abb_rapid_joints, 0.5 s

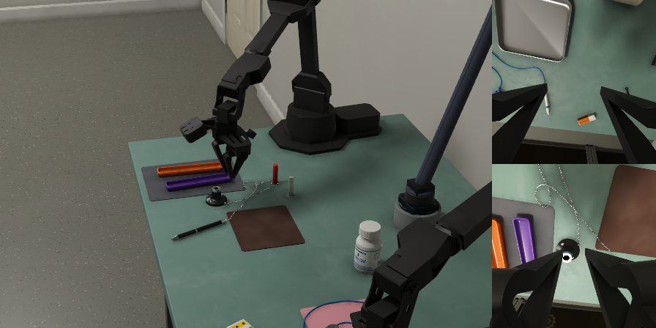R joints 41 13 101 -2 65 35, 369 -214 882, 3 -2 -100, -11 99 -2, 28. L joints -20 2 101 -1 77 -19, 398 597 951, -2 1 -100, -2 100 1, 66. Camera 855 1336 1782, -28 -83 -48, -95 32 0
T_ROB_R: MoveAbsJ [40.6,12.7,101.4,-2.1,65.2,34.8], vmax, fine, tool0;
T_ROB_R: g_MoveTo 27.8;
T_ROB_L: MoveAbsJ [-20.2,2.4,101.3,-0.8,77.0,-18.9], vmax, fine, tool0;
T_ROB_L: g_MoveTo 66.0;

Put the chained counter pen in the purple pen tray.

T_ROB_R: MoveAbsJ [41.2,33.8,69.1,-2.0,76.7,29.4], vmax, fine, tool0;
